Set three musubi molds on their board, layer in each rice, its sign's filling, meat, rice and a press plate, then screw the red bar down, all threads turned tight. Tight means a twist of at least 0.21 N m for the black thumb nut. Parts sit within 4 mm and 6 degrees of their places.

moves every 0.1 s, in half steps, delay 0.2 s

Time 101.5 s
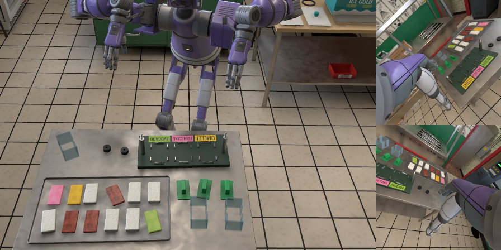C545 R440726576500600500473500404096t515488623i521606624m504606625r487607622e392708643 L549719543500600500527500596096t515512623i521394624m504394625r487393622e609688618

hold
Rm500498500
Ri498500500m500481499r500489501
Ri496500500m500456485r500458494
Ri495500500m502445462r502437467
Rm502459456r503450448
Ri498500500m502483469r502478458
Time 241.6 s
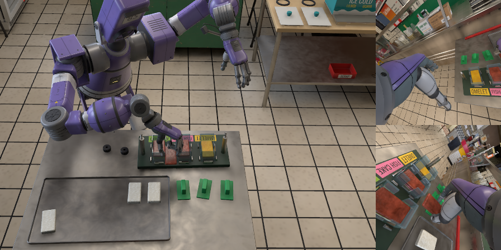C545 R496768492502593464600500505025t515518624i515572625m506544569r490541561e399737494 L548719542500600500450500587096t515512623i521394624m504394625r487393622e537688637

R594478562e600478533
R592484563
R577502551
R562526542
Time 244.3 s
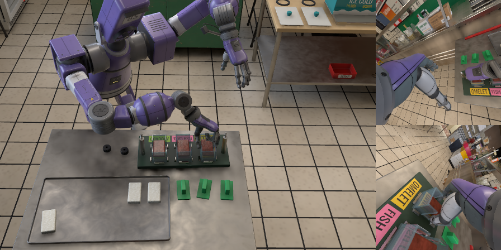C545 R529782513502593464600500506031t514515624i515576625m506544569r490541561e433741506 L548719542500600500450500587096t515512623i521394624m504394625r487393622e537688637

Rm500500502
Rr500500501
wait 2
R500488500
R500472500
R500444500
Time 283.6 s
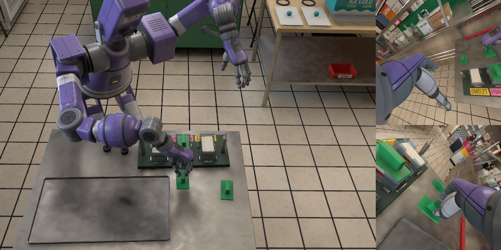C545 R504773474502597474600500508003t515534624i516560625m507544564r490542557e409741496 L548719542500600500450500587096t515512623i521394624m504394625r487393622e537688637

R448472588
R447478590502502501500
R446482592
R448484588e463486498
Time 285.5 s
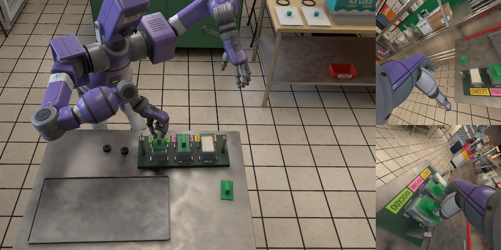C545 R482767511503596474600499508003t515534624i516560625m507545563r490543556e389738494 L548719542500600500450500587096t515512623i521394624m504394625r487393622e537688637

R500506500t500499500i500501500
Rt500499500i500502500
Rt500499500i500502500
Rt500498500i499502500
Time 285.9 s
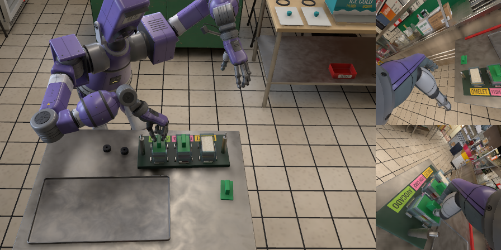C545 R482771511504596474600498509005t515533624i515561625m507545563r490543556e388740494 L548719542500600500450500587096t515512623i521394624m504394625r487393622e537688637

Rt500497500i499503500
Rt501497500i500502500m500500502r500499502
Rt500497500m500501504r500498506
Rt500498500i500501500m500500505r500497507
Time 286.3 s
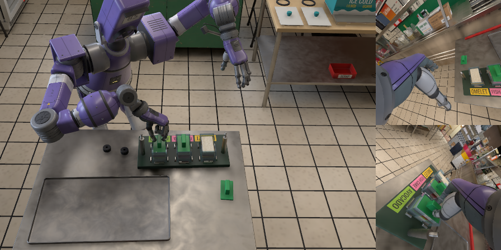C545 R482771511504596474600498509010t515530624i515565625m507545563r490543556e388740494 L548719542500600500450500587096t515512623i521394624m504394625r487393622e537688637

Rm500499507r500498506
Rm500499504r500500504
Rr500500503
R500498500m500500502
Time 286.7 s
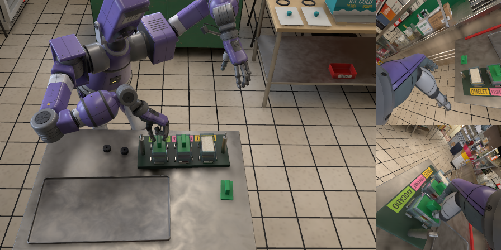C545 R482771511504596474600498509012t515528624i515566626m507544570r490540563e388740494 L548719542500600500450500587096t515512623i521394624m504394625r487393622e537688637

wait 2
Rm499500502
hold
R500490500
R498474499m500500501
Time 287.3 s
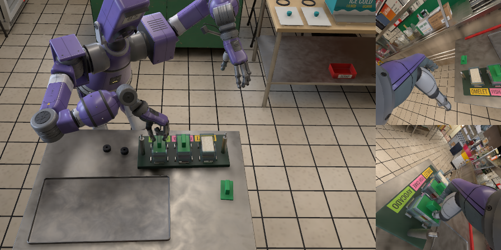C545 R482771511504596474600498509012t515528624i515566626m506544573r490540566e388740494 L548719542500600500450500587096t515512623i521394624m504394625r487393622e537688637

R492448489
R485434477
R473434460e469462500
R465450449
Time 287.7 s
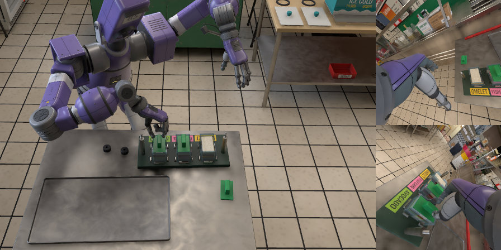C545 R481763509504596474600498509012t515528624i515566626m506544574r490540566e388737494 L548719542500600500450500587096t515512623i521394624m504394625r487393622e537688637

R467468453
R479484470
R490494484
hold
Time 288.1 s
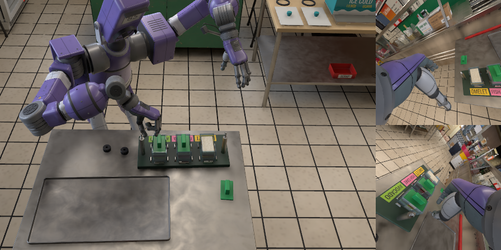C545 R474754501504597474600498509012t515528624i515566626m506544574r490540566e381732494 L548719542500600500450500587096t515512623i521394624m504394625r487393622e537688637

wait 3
Lm500501500
Li498500500m500515500r500508501
Li496500500m500547485r500538496
Li495500500m501555465r502563471
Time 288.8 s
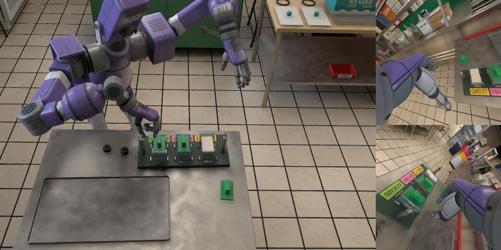C545 R474754499504596474600498509012t515528624i515566626m506544574r490540566e379732494 L548719542500600500450500587096t515512623i521394624m504395625r487393622e537688637

Lm502541453r502553450
Li498500500m502517465r503527454
Lr501504474
hold
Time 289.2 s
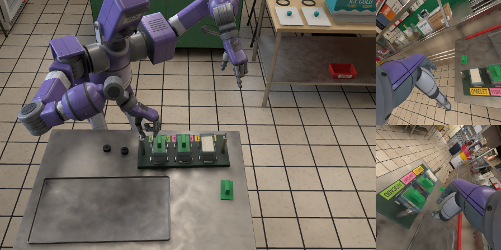C545 R474754499504596474600498509012t515528624i515566626m506544574r490540566e379732494 L548719542500600500450500587072t515512623i516396624m505454584r489459583e537688637

Lm500500498r500499496
L502500501m500500499
L507498504497498501500
L520494510495496502500
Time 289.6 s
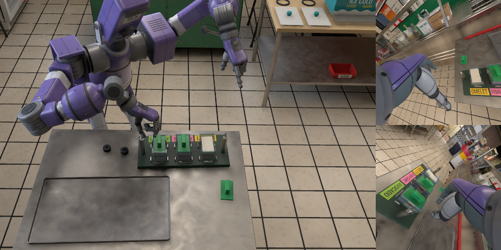C545 R474754499504596474600498509012t515528624i515566626m506544574r490540566e379732494 L548719542500600500450500587072t515512623i515394624m506456574r490460567e537688637

L536492518489492504500
L550490525485488504500e507526532
L563490531482486505500e507532539
L575494539479484507500e509546545
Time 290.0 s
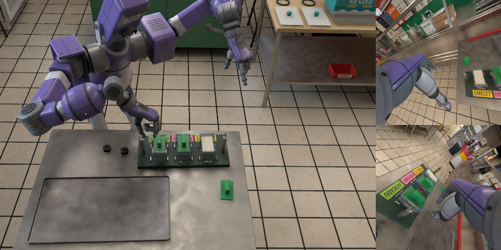C545 R474754499504596474600498509012t515528624i515566626m506544574r490540566e379732494 L553718545498600495447504585072t515512623i515394624m506456574r490460567e538691639

L584500543473482509500e513562546
L590510544471480510500e516576545
L591520542470482512500e517584537
L589536537471484515500e517596528
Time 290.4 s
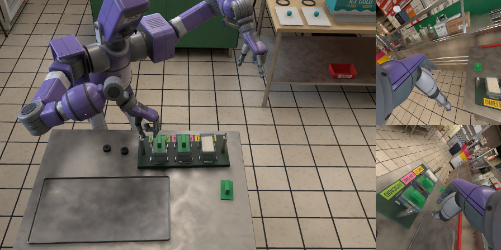C545 R474754499504597474600498509012t515528624i515566626m506544574r490540566e379732494 L567717551495598480438512578072t515512623i515394624m506456574r490460567e540700648

L584552523470486516500e517602515
L573564505469488518500
L562574482469492518500e519618478
L546582451472496517500e520610454
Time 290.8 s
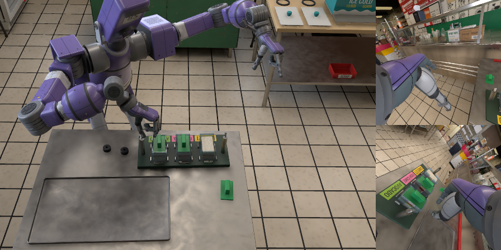C545 R474754499504596474600498509012t515528624i515566626m506544574r490540566e379732494 L586725557488589456427522565072t515512623i515394624m506456574r490460567e544719654

L524578418474502516500e517604433
L500574386475508515500
L476562362480514510500
L455550342485518504500
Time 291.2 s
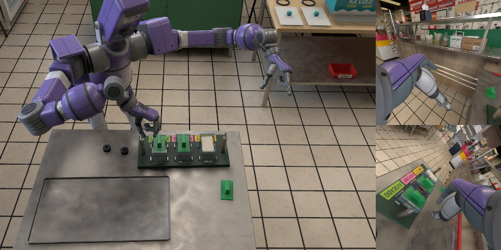C545 R474754499504596474600498509012t515528624i515566626m506544574r490540566e379732494 L594738548479578441423524559072t515512623i515394624m506456574r490460567e548742646

L431540331494522499500e499540366
L411536323504528491500e492516356
L404528337516530481500e484492359
L397526352527532473500e476476357
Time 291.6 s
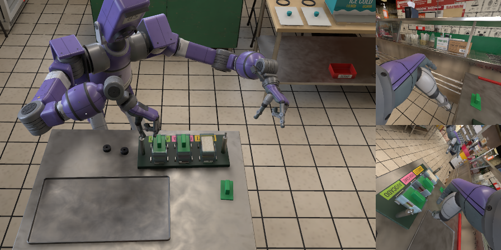C545 R474754499504596474600498509012t515528624i515566626m506544574r490540566e379732494 L583750512466570438432527568072t515512623i515394624m506456574r490460567e549757620

L400522373533530465500e471458368
L410514398538528459500
L422502422537524456500
L433490441536520453500
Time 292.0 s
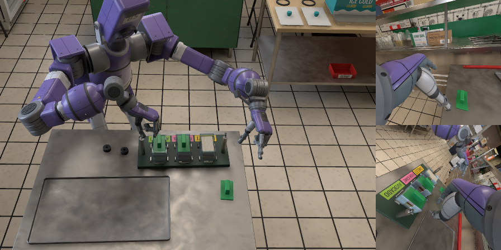C545 R474754499504596474600498509012t515528624i515566626m506544574r490540566e379732494 L562756483470587461455524586072t515512623i515394624m506456574r490460567e545752591

L444482455535518455500
L457472465533514456500
L467466477526510460500
L476464486522506464500
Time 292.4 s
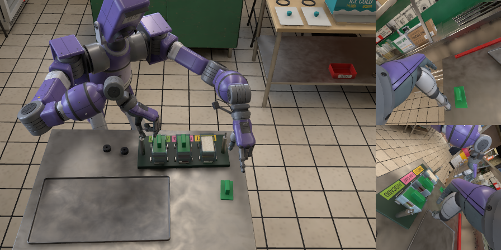C545 R474754499504596474600498509012t515528624i515566626m506544574r490540566e379732494 L550754473496599488474511596072t515512623i515394624m506456574r490460567e536739572

L482466491517504470500
L487472494513504478500
L493482496510502485500
L496488498
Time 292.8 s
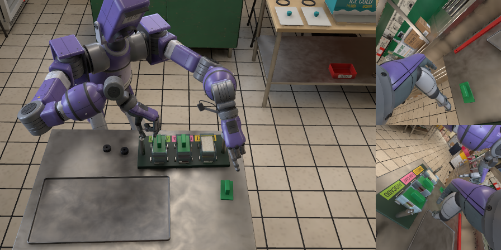C545 R474754499504596474600498509012t515528624i515566626m506544574r490540566e379732494 L546747470520598502480502598072t515512623i515394624m506456574r490460567e528729562

hold
hold
hold
L500512500500502500500
L499528502500506500500t500497501i500502501e513514509
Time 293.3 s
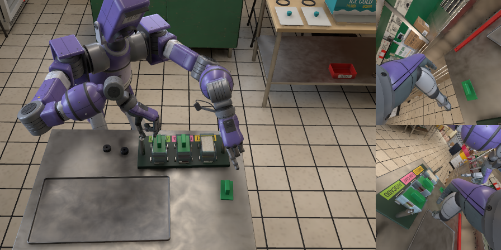C545 R474754499504596474600498509012t515528624i515566626m506544574r490540566e379732494 L546745470525597505481500598072t515512623i515394624m506456574r490460567e525726560

L499552502500512500500t500492502i500508502
L500574500500516500500t500489501i500512501
L500594500500520500500t500488500i500511500
L502604501500522500500t500490500i500507499
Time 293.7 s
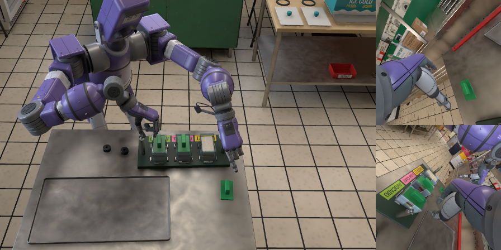C545 R474754499504596474600498509012t515528624i515566626m506544574r490540566e379732494 L546749470525597505483500599070t515511623i515396624m506456574r490460567e527729562

L501600503500522500500t500489500i500508500
L499588502500518500500t500498500i500502500
L500562500499514502500t500490500i500511500m500500499r500500498
L500542500t500499500i500501500m500500501r500500499
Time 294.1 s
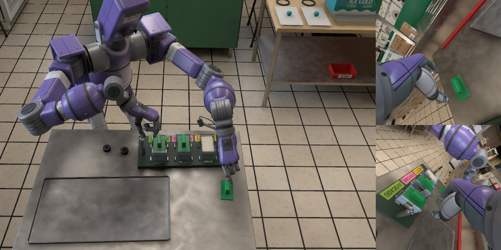C545 R474754499504596474600498509012t515528624i515566626m506544574r490540566e379732494 L546770470526597501500500600046t515495625i515411626m506456574r490460567e531741566

L500518500500504500500t500497500i500504500m500500501
Lt500497500i500505500m500500501
L500500500t500482498i501520497m500500497r500500498
L500500500t500498500i499500500m500500499r500500501
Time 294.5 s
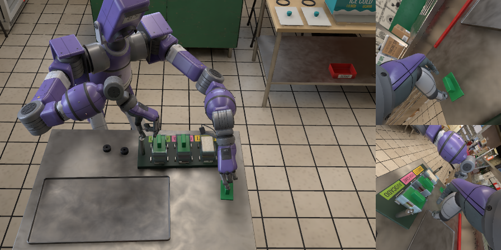C545 R474754499504596474600498509012t515528624i515566626m506544574r490540566e379732494 L546780470525597499506500600038t515490625i515417626m506456574r490460565e531747567

hold
Li499490501
Lm500500501
hold
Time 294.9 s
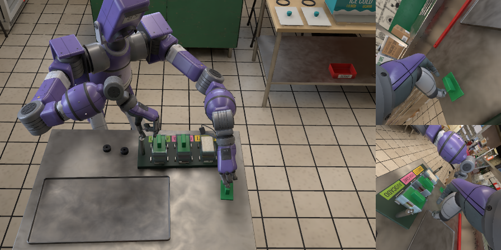C545 R474754499504596474600498509012t515528624i515566626m506544574r490540566e379732494 L546780470526597499507500600030t515484625i515422626m506457573r490460566e531747567

L500502500
L500508500
L500518500t500496500i500503500e503504504
L500530500t500494500i500505500e502510505
L500538500i500505500e501514507
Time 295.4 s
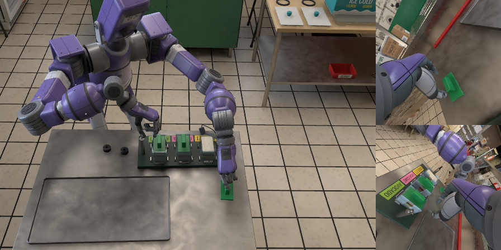C545 R474754499504596474600498509012t515528624i515566626m506544574r490540566e379732494 L546781470526597499507500600034t515487625i515419626m506457574r490460566e531747567

L500536500t499495500i500506500
L500526500t499495500i500503500
L500518500t501496499i501506499r500500499
Lt502491498i502510498m500500497r500500497
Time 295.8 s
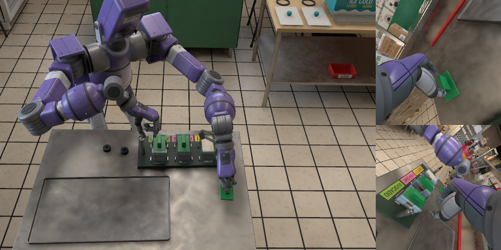C545 R474754499504596474600498509012t515528624i515566626m506544574r490540566e379732494 L546787470526597498507500600028t515483625i515423626m506457574r490460566e531749568

Lt502489498i501512498
Lt502487498i501513498m500500497r500500497
Lm500500497r500500497
L500502500m500500497
L500498500m500500497r500500497
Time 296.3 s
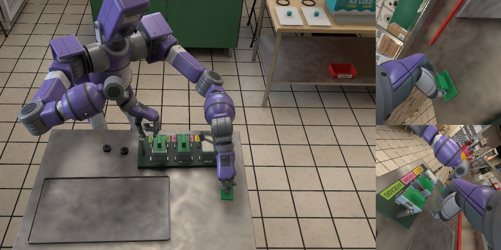C545 R474754499504596474600498509012t515528624i515566626m506544574r490540566e379732494 L546788470526597498507500600027t515482624i515424625m506456571r490460563e531750568

L500490500
L499478502m500500497r500499497
L498454504
L496432507m500500497r500499498
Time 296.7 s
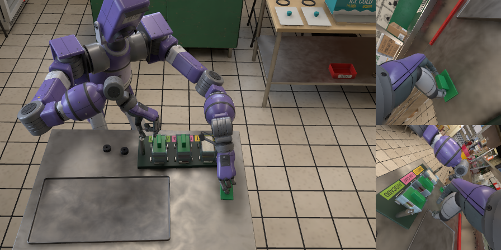C545 R474754499504596474600498509012t515528624i515566626m506544574r490540566e379732494 L546788470526597499507500600027t515482624i514424625m506456568r490460560e531749568

L490418524500498500500
L482418545500496500500m500499498r500499498
L476436568500494500500
L468454584500492500500
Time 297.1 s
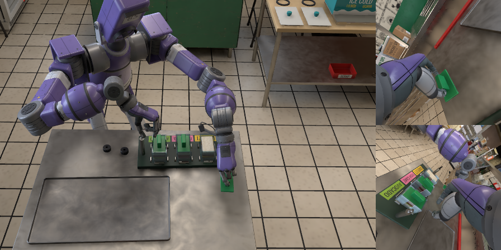C545 R474754499504596474600498509012t515528624i515566626m506544574r490540566e379732494 L545776472526597499506500600027t515482624i514424625m506456565r490458557e533745569

L462472595502492501500e544504570
L460478596502492501500e538500568
L461482599502492501500
L462484595502494501500
